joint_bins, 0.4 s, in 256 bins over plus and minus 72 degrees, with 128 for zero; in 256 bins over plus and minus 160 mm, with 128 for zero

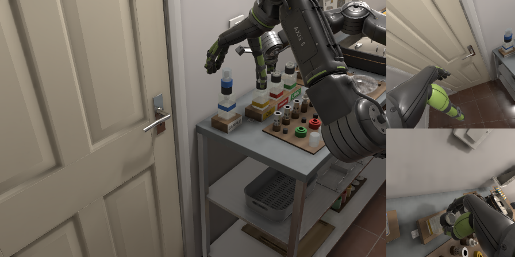R joints 102 18 -112 69 -108 92 -69, 616 -192 141, -2 -2 -100, 48 -88 1, 33, tips 15 23 124, 24 70 126, 6 71 125, -10 43 56, -22 42 51. L joints 131 60 -86 91 92 -97 31, 462 339 442, 0 0 -100, -100 0 0, 96, tips 15 12 123, 21 -106 124, 4 -106 125, -13 -107 122, -28 -104 102. Torso joints 458. Base. Camera 104 1101 831, 45 -71 -54, -85 -52 -4

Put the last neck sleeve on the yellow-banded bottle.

127 128 127 128 127 127 129 48 128 128 128 128 128 128 128 128 128 128 128 128 128 128 128 128 128 128 128 128 128 128 255 128 128 128 128 128 128 128 128 128 128 128 128 128 128 128 128 128 128 128
